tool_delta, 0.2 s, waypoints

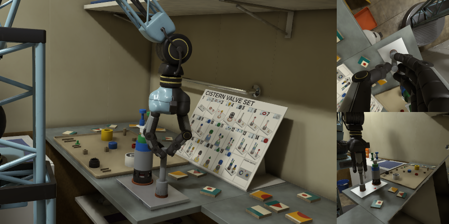R 12 293 962, -1 100 0, -100 -1 -5, 14, tips 0 -15 174, 30 11 176, 0 22 178, -30 12 177. Base. Camera 447, 1 19 98, 100 -6 0

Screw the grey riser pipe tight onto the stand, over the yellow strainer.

R500500500500500500486t500515493i500494498m500487496r500493498 B500500500
